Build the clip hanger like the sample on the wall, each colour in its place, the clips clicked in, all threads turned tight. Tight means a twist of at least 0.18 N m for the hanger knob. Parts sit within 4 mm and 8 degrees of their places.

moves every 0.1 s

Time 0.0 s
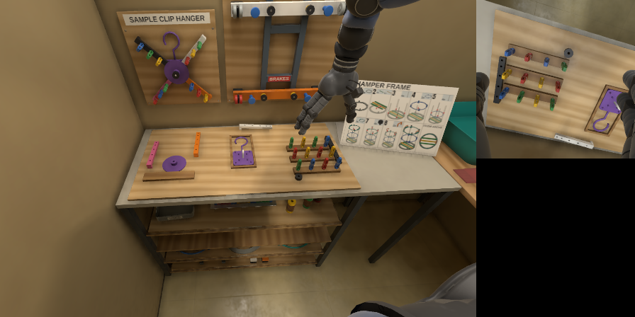C544 R572609401500600499403500475152t500408677i515590678m485590678e635472323 E485544

R499499498t500501500i500499500m500499500
R502501499500502500500t500509500i500491500m500491500
R506503499500505500500t500512500i500488500m500488500
R515506500500511500500t500511499i500489499m500489499
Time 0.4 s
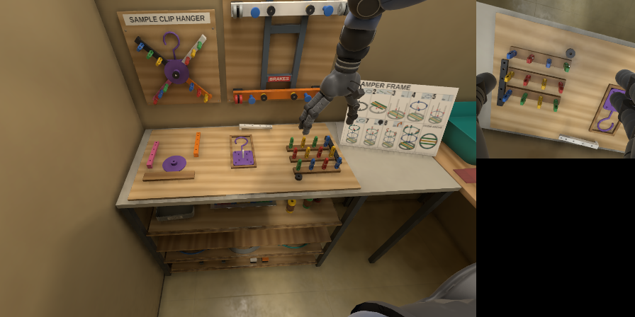C544 R573610401500600499402500478142t500417677i515581679m485581679e636473322 E485544

R524509500500517500500t500508499i500490499m500490499
R533514501500524500500t500506500i500489500m500489500
R542517502501530500500t500506500i500488500m500488500
R548520502501534500500t500506500i500488500m500488500
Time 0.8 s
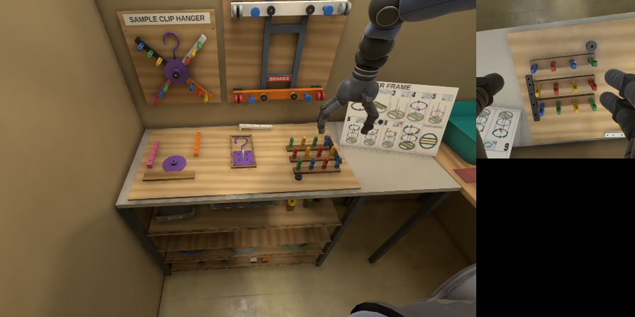C544 R590617402500600500402500519116t500427677i515566678m485566678e646481318 E485544

R550521502500536500500t500507500i500488500m500488500
R549522502500535500500t500508500i500488500m500488500
R546524502500533499500t500509500i500488500m500488500
R539526502500528499500t500509500i500488500m500488500
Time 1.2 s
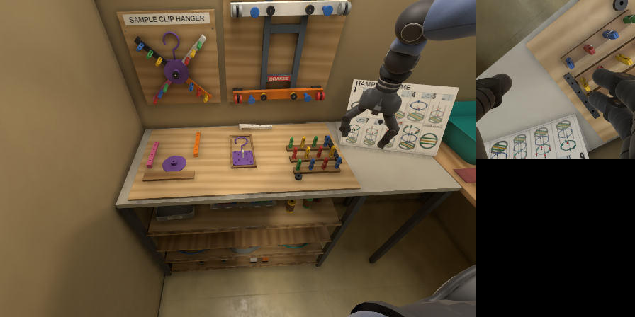C544 R611627403499600499424500565091t500437677i515551678m485551678e658495313 E485544

R530528502501522499500t500509500i500488500m500488500
R520528500501515499500t500509500i500488500m500488500
R512525499501509499500t500510500i500488500m500488500
R504518499t500510500i500488500m500488500
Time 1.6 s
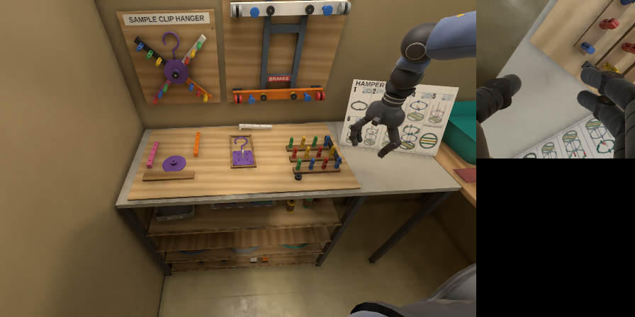C544 R619639404499600500439500579065t500449677i515537678m485537678e663504312 E485544

R500512498500501499500t500512500i500488500m500488500
R499507498t500512500i500495500m500495500
Rt500512500i500495500m500495500
Rt500512500
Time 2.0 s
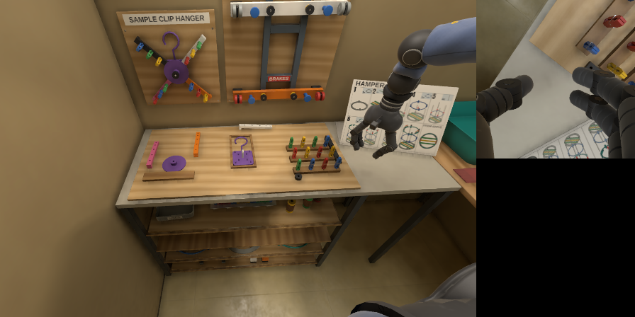C544 R619642404500600500439500579042t500463677i515528678m485528678e663505314 E485544

Rt500501500i500499500m500499500
Rt500509497i500491498m500491498
Rt500505500i500499500m500499500
R498499498t500504500
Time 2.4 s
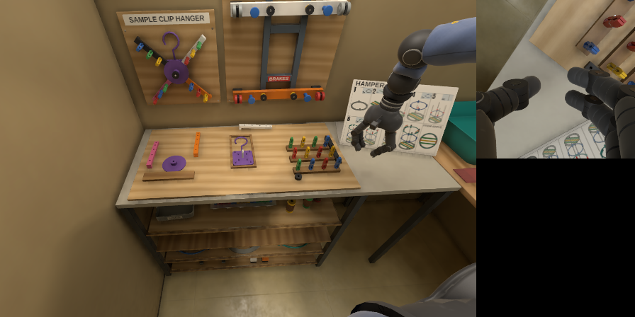C544 R619642404500600500439500579030t500471676i515524677m485524677e663505314 E485544

R497498497t500499501i500501501m500501501
Rt500501500i500502500m500502500
Ri500501500m500501500
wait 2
R499499498 B500500502
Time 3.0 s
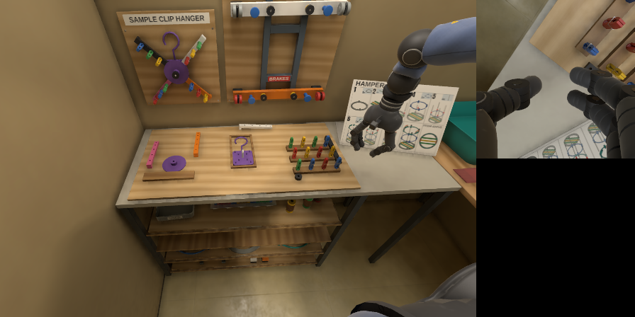C544 R619641404500600500439500579031t500472676i515526678m485526678e663505314 E485544

B500500508
B500500517
B500500527
B500500537
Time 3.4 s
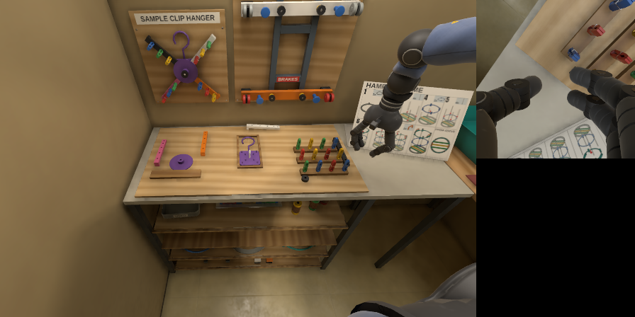C545 R618642403500600500439500579031t500472676i515526678m485526678e662505313 E485544

B500500545
B500500553
B501500560
B501500566
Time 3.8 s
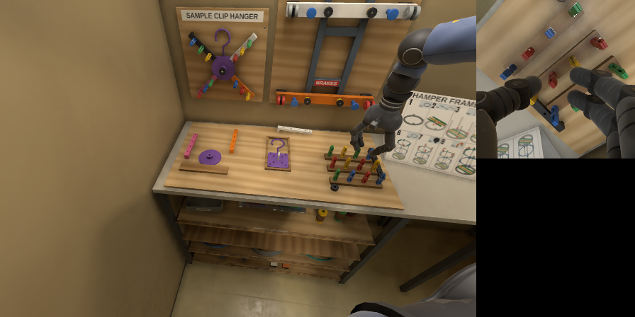C545 R618641403500600500439500579031t500472676i515526678m485526678e662505313 E485544

B501500571
B500500576
B500500580
B500500581
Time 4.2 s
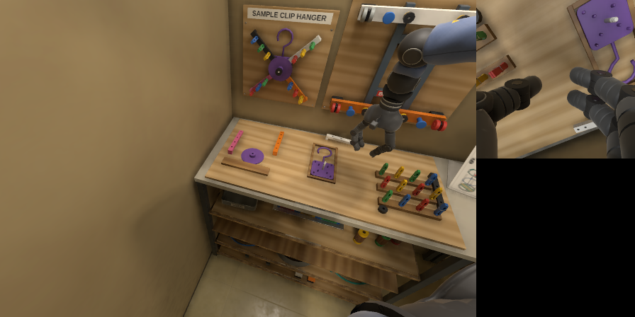C545 R618641403500600500439500579031t500472676i515526678m485526678e662505312 E485544

B500500582
B499500580
B500500578
B500500575
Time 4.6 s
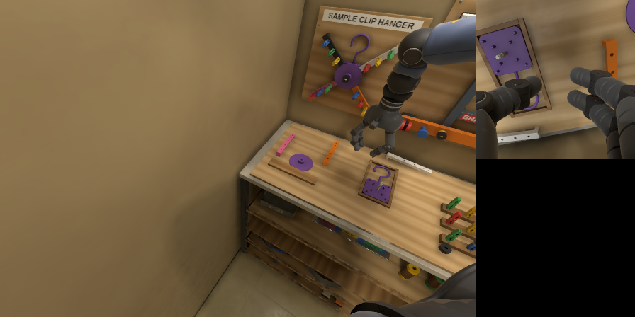C545 R618641403500600500439501579031t500472676i515526678m485526678e662505312 E485544

B500500570
B500501565
B500500559
B500500551
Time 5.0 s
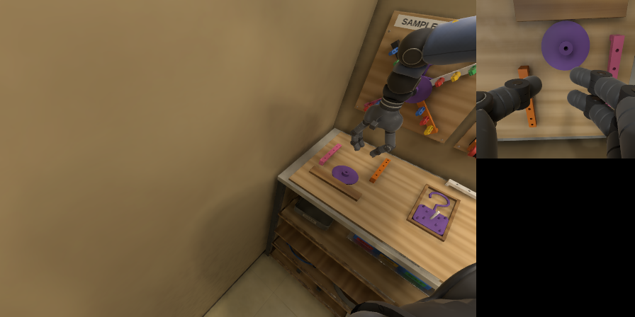C545 R618641403500600499439501579031t500472676i515526678m485526678e663505312 E485544

B500500543
B500499533
B500499524
B501500515
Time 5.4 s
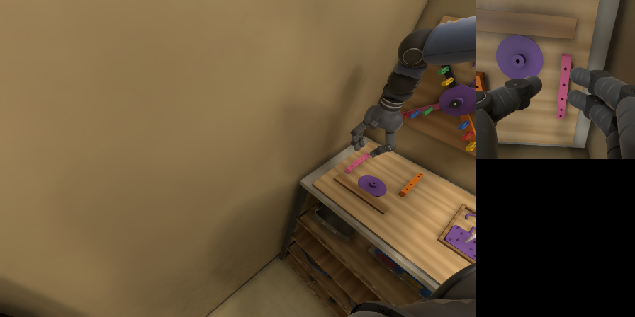C545 R618641403500600500439501579031t500472676i515526678m485526678e663505312 E485544

hold
hold
hold
R500499498 E496500
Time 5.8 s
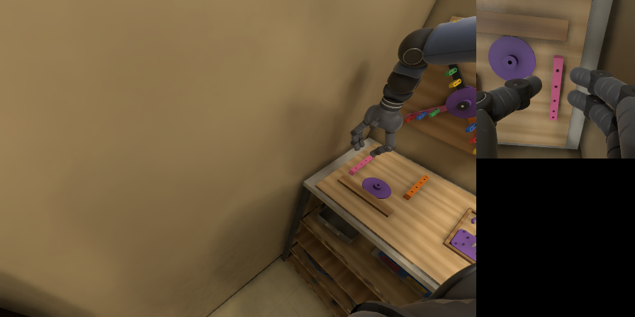C545 R618641403500600500439500579031t500472676i515526678m485526678e663505312 E485544

E479497
E449494
E415490
E386486
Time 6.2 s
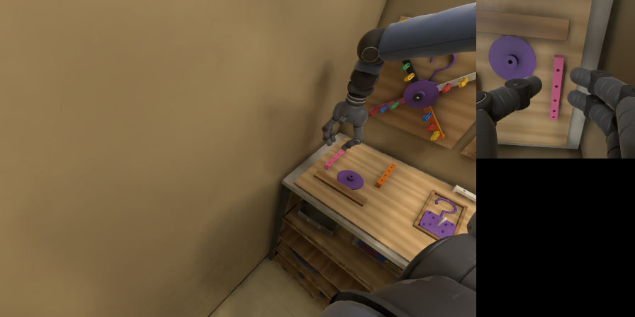C544 R597642416500600500430500571031t500472676i515526678m485526678e652505331 E478543

E368484
E365484
E376485
E402488
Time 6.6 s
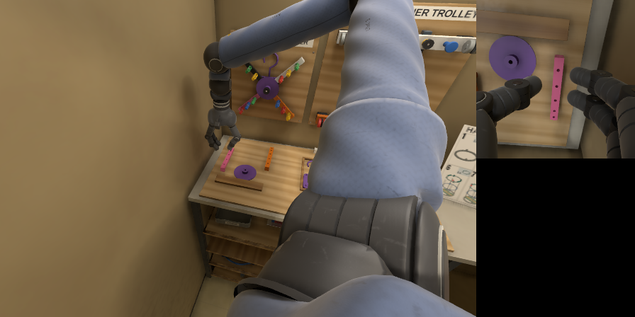C540 R472643438500600500402500517031t500472676i515526678m485526678e566507401 E443539

E437492
hold
hold
hold
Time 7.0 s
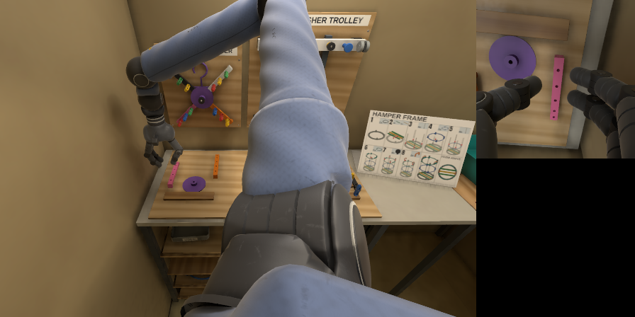C538 R428643427500600500400500496031t500472676i515526678m485526678e528507411 E430537

hold
hold
hold
R501499503
R501500508499500501500
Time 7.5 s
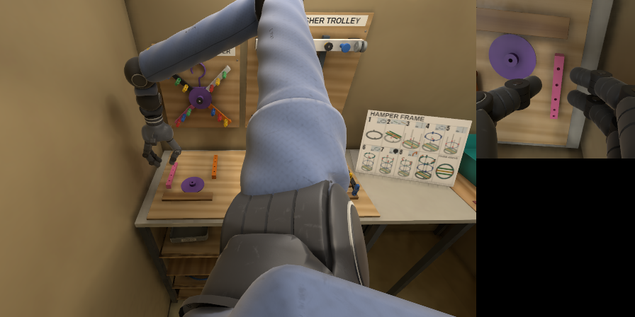C538 R428643429500600500400500495031t500472676i515526678m485526678e527507411 E430537

R501502515498501502500
R501505521497501502500
R500510523496501502500
R500517523497501503500
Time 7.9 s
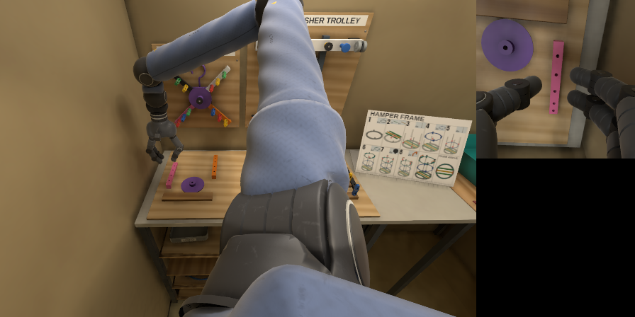C538 R427647438497600495400497497031t500472676i515526678m485526678e528511412 E430537

R501525518498501502500
R501529512499501502500
R501528504
R502524500
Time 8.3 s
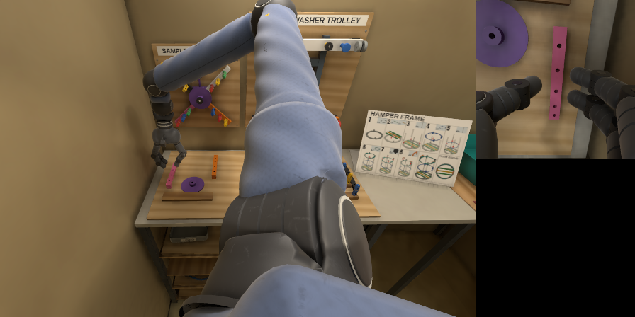C538 R427658443495600493400495498031t500472676i515526678m485526678e526517414 E430537

R501517498
R501511498500500500500
hold
hold
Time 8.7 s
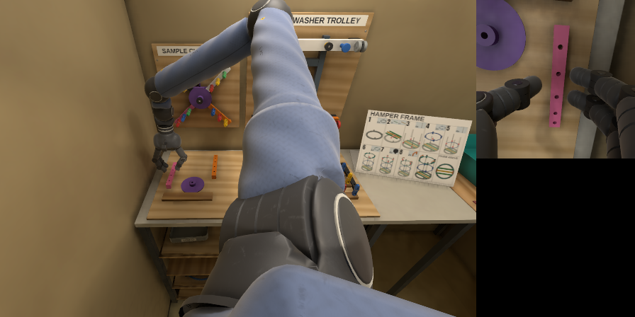C538 R427664443495600493400495497031t500472676i515526678m485526678e524519415 E430537

R502499498
hold
R501500498
R500506497
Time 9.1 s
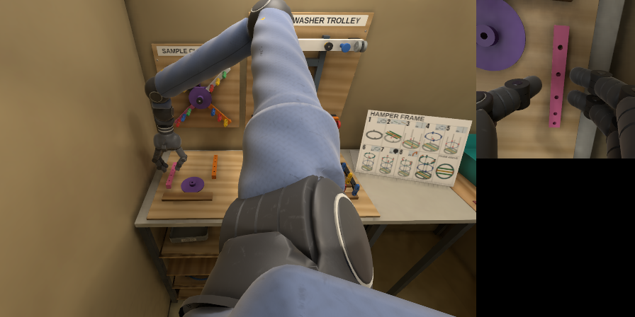C538 R427664443495600493400495497031t500472676i515526678m485526678e524519415 E430537

R499514497
R499521497
R499523496500501501500t500503500i500496500m500496500
R500518496t500504500
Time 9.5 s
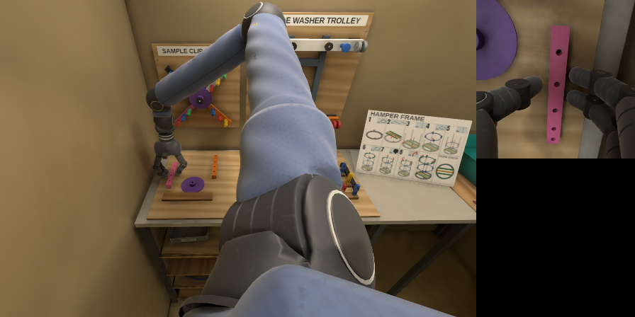C538 R426673442495600493400495498028t500474676i515524678m485524678e520522416 E430537

R501510497t500504500i500495500m500495500
R501503498t500504500i500495500m500495500
R501500499500500500500t500504500i500495500m500495500
Rt500504500i500495500m500495500
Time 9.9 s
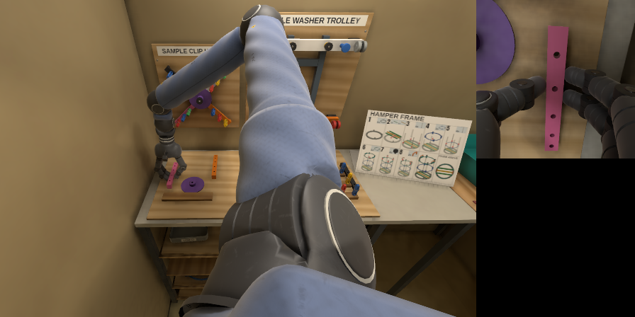C538 R426675442495600493400495498018t500478676i515519678m485519678e519523416 E430537

Rt500504500i500495500m500495500
Rt500503499i500497499m500497499
R501499499t500513495i500491496m500491496
R501498499t500521490i500485493m500485493
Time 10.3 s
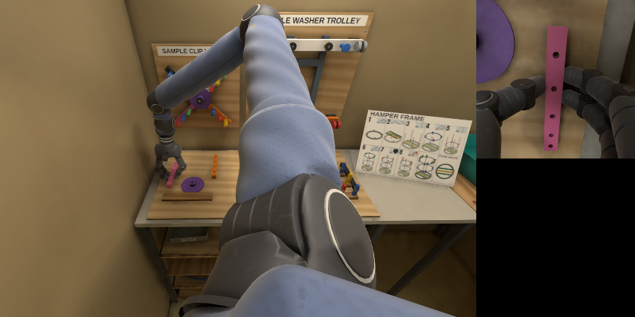C538 R426675442495600493400495498015t500478676i515517678m485517678e518523416 E430537

R502494498t500523490i500484493m500483493
R502486498t500523490i500483493
R503479499m500483493
R506473498500501500500
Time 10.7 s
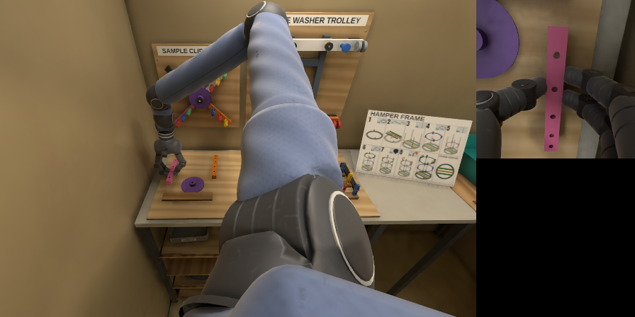C538 R426669442495600493400494498014t500480676i515516677m485516677e521521416 E430537

R510470497500503500500
R518472494500505500500e516508501
R525478492501506499500e523516502
R525485491501507499500
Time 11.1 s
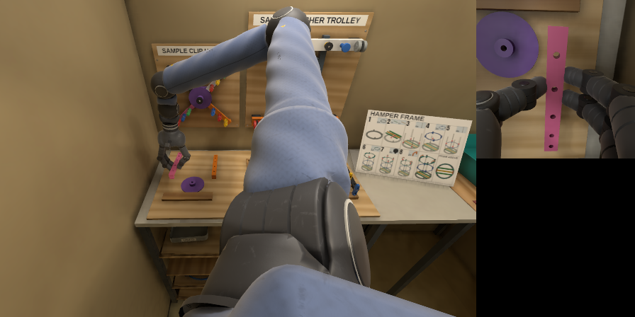C538 R433658439493600494400494505014t500480676i515516677m485516677e536524415 E430537

R521491492500506499500
R519496493500505499500
R519497493500505499500
R521497492500505499500
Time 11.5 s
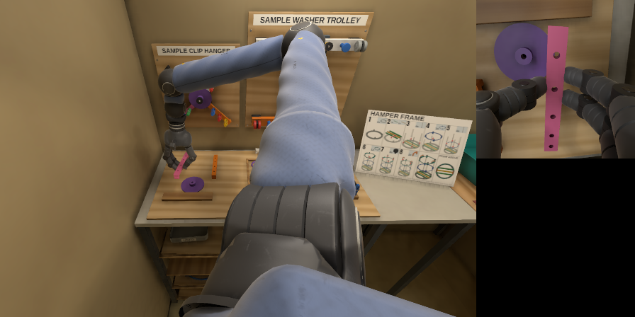C538 R441657437493600495401494513014t500480676i515516677m485516677e548532415 E430537

R523497492500505499500e507509500
R521497492500505499500e503498499
R518497493501504499500e497490499
R515498493501503499500e498490499
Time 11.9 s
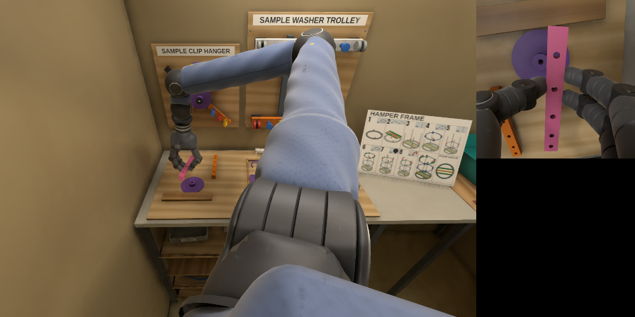C538 R447656434494600496402495519014t500480676i515516677m485516677e555536413 E430537

R514498494501503500500
R513498494500503500500
R512499494500503500500
R512500494500503500500e498500501
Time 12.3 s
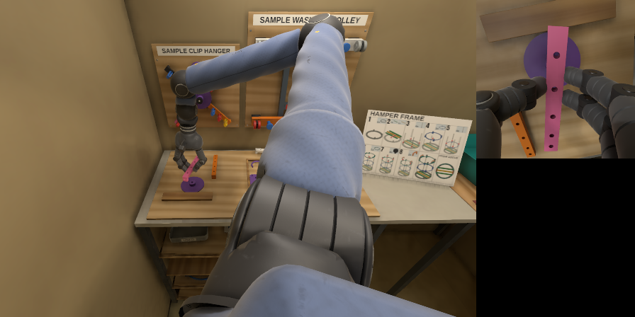C538 R452656433494600496403495524014t500480676i515516677m485516677e557528411 E430537

R511500494501503500500e496497501
R511499494501503500500e498500501
R511499494500503500500
R520499491500506500500
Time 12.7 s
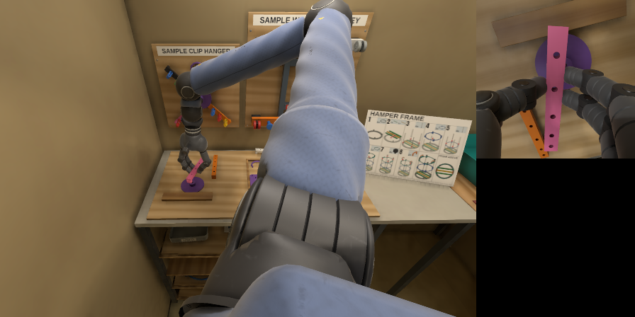C538 R456656431494600497404495528014t500480676i515516677m485516677e559519409 E430537

R534499487501509500500
R544498482501512500500
R550498480501514500500e516475485
R553499479501515500500e516475483
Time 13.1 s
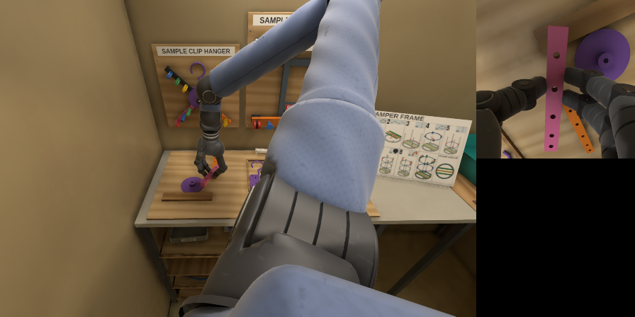C538 R476657423494600500412494547013t500480676i515516677m485516677e567504400 E430537

R555500479501516499500e516479483
R554502479501516499500e515484485
R549504481501514499500
R542507484500511499500
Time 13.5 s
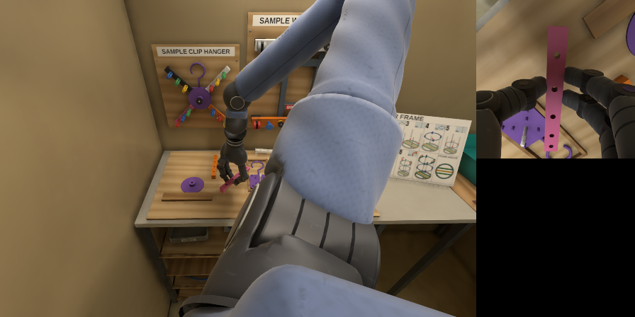C538 R496657416495600503423494564013t500480676i515516677m485516677e576490389 E430537

R532510488500509499500
R523510491500507499500
R513510494
R506508496500501500500
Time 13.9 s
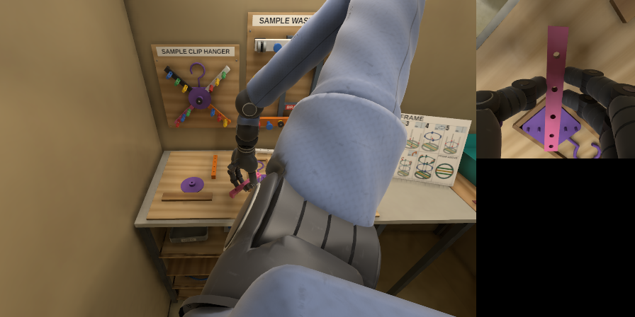C538 R506662412496600504430495571013t500480676i515516677m485516677e578489386 E430537

R501504498
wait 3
R501500499
hold
R501501500
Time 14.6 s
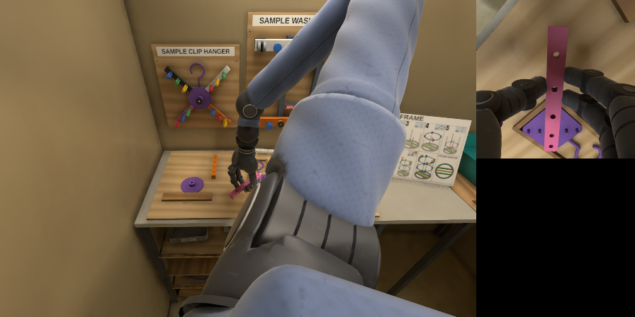C538 R506663412496600504430495571013t500480676i515516677m485516677e578489387 E430537

hold
R500500499
hold
hold
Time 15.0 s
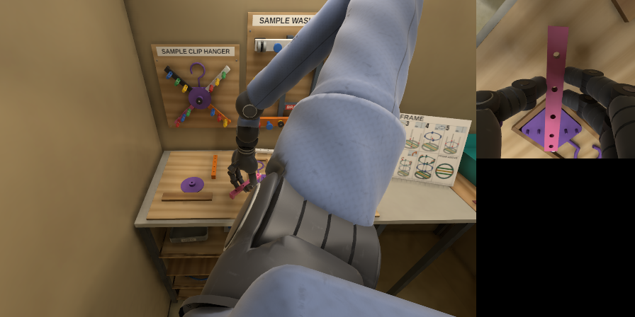C538 R506663412496600504430495571013t500480676i515516677m485516677e578490387 E430537

R500506499501500499500
R499512500
R498518500
R498520499
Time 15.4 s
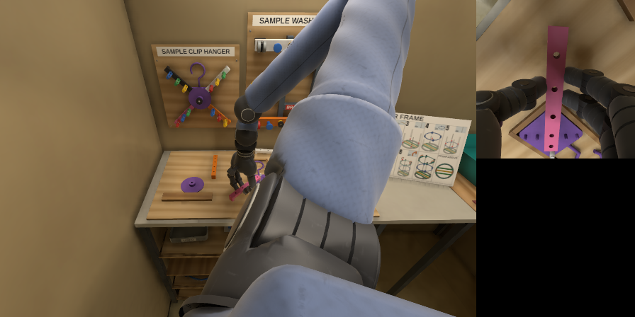C538 R506668413497600504430495571013t500480676i515516677m485516677e577494390 E430537

R500517499
R501512499
R501508499
R500506498
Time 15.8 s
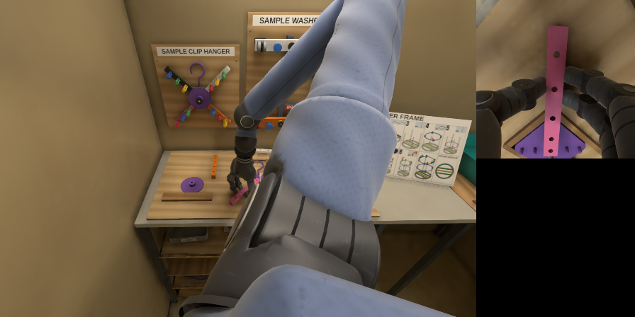C538 R506673413497600504430495571013t500480676i515516678m485516677e576498393 E430537

R500506498
hold
hold
R500505498498500502500
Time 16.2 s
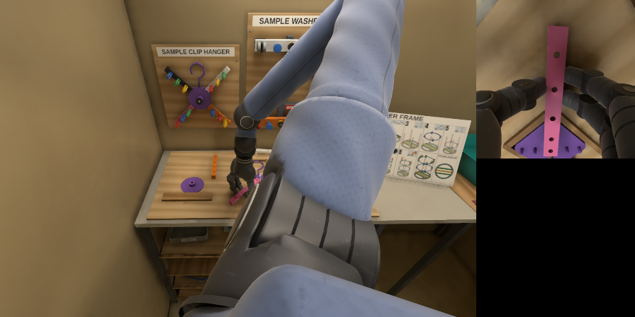C538 R505673413497600505430495571013t500480675i515516677m485516677e575498394 E430537

R500504498496500504500
R501503497
R502503497
R502504499
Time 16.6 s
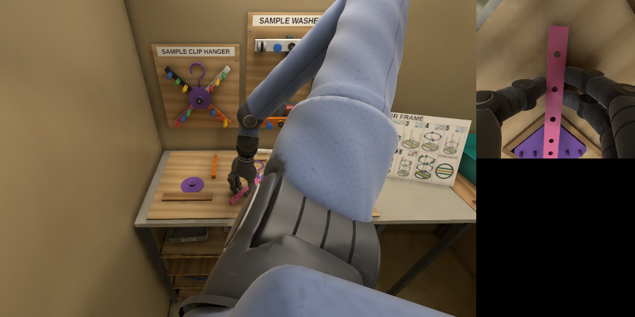C538 R505673413494600502430495571013t500480675i515517678m485516677e577497392 E430537

R502504500
R502503500
R501503501
R500504500
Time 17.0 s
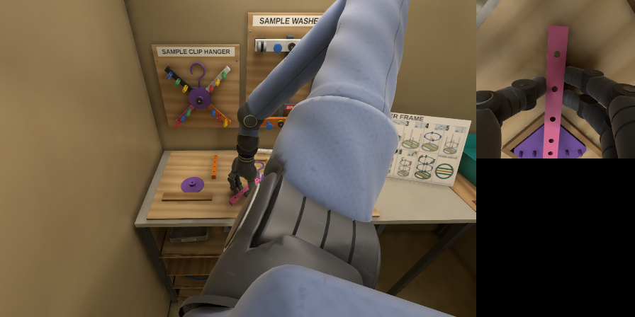C538 R506673413494600502430495571013t500480675i515516678m485516677e577498393 E430537

R499503499
R499503498
R500504497
R500504498500500500500
R501505498501500499500
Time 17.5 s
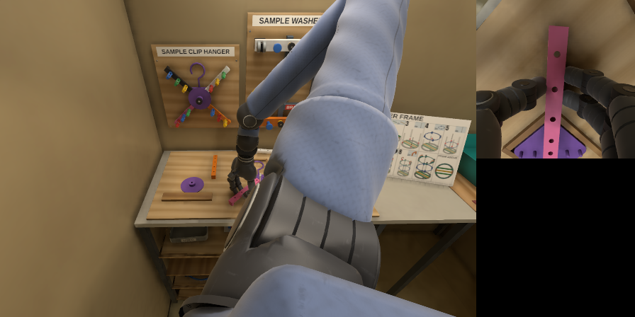C538 R505673413494600502430495571013t500480675i515517678m485516677e576498393 E430537

R501505498501500499500
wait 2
Rt500511496i500491497m500491498
R501504499t500500501i500499500m500499500
Rt500499500i500501500m500501500
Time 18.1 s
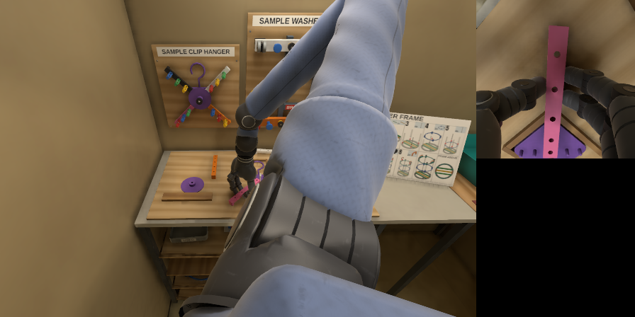C538 R505673413495600503430495571015t500479676i515517678m485517677e576498393 E430537

Rt500498500i500503500m500502500
Rt500497499i500504500m500503500
Rt500495500i500507500m500506500
Rt500495500m500506500
